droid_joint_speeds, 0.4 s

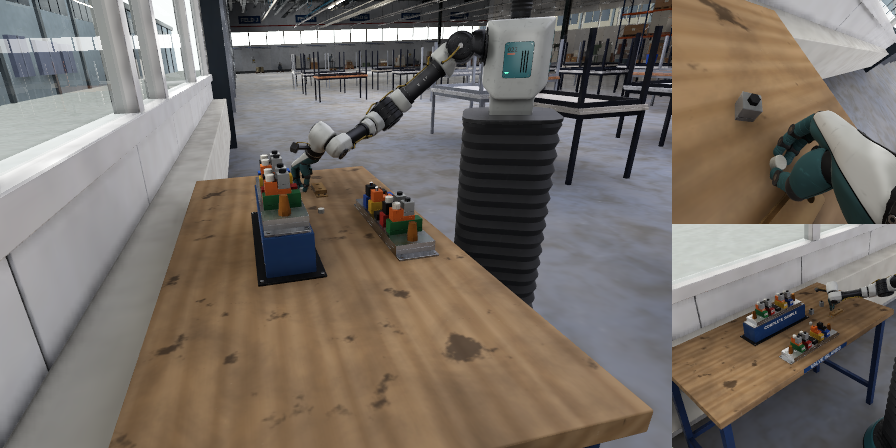R joints 6 49 66 13 -90 106, 290 -694 896, 0 0 -100, -51 -86 0, 12, tips 16 33 124, 23 61 125, 6 58 125, -10 40 63, -21 39 57. Torso joints 448. Base. Camera 1619 -142 1327, -88 -29 -37, -29 96 -4

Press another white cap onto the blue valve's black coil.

[-0.05, 0.09, 0.14, 0.09, -0.11, 0.03, 1.00, -0.001, -0.001, 0.003, 0.000, 0.000, 0.000, 0.000, 0.000, 0.000, 0.000, 0.000, -0.007, -0.001, 0.001, -0.004, 0.000, 0.000, 0.000, 0.000]
